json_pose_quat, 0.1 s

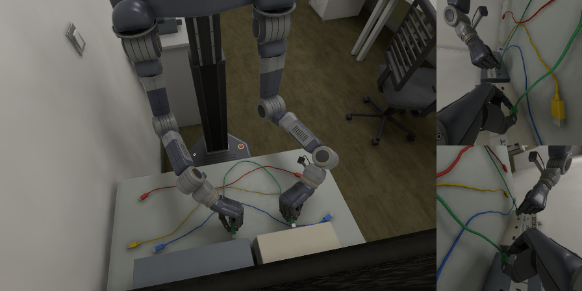R 606 -19 63, 66 0 -75, 6 100 5, 5, tips 15 30 124, 16 54 125, 6 45 63, -10 43 56, -22 42 51. L 609 184 61, 66 -2 -75, -2 100 -4, 2, tips 16 -35 124, 17 -60 125, 6 -45 63, -10 -43 56, -22 -42 51. Base. Camera 739 -53 812, -53 4 -84, 17 98 -6
{"right": {"position": [0.606, -0.019, 0.063], "rotation": [0.353, 0.034, 0.935, 0.011], "gripper": 0.005, "thumb": [0.015, 0.030, 0.124], "index": [0.016, 0.054, 0.125], "middle": [0.006, 0.045, 0.063], "ring": [-0.010, 0.043, 0.056], "little": [-0.022, 0.042, 0.051]}, "left": {"position": [0.609, 0.184, 0.061], "rotation": [0.355, -0.018, 0.935, -0.016], "gripper": 0.002, "thumb": [0.016, -0.035, 0.124], "index": [0.017, -0.060, 0.125], "middle": [0.006, -0.045, 0.063], "ring": [-0.010, -0.043, 0.056], "little": [-0.022, -0.042, 0.051]}, "base": [0.000, 0.000, 0.000]}

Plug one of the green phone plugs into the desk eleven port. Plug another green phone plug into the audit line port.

{"right": {"position": [0.611, -0.020, 0.056], "rotation": [0.352, 0.018, 0.936, 0.017], "gripper": 0.000, "thumb": [0.018, 0.047, 0.119], "index": [0.019, 0.038, 0.118], "ring": [-0.010, 0.044, 0.056], "little": [-0.021, 0.041, 0.051]}, "left": {"position": [0.612, 0.184, 0.056], "rotation": [0.354, -0.014, 0.935, -0.018], "gripper": 0.000, "thumb": [0.018, -0.049, 0.119], "index": [0.019, -0.045, 0.120], "little": [-0.022, -0.042, 0.050]}}
